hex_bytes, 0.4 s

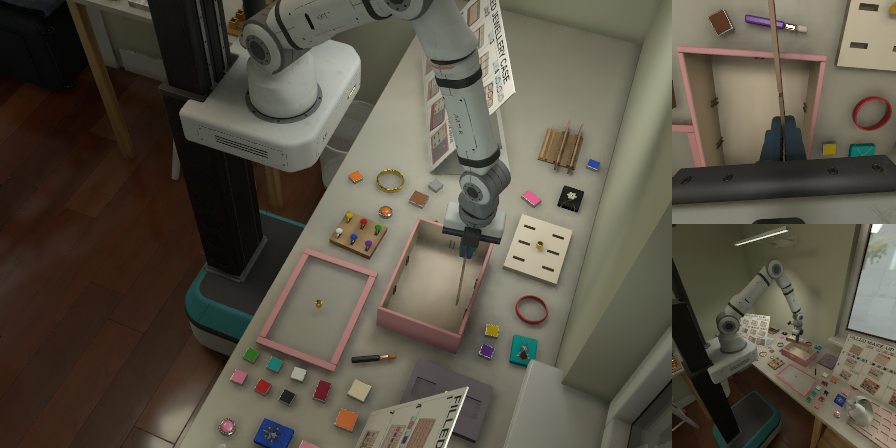R 259 1171 807, 0 100 1, 97 0 -25, 3. Base. Camera 1279, 0 80 60, 100 0 0

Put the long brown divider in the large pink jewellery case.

60961583E7FB8037C5FED800800800
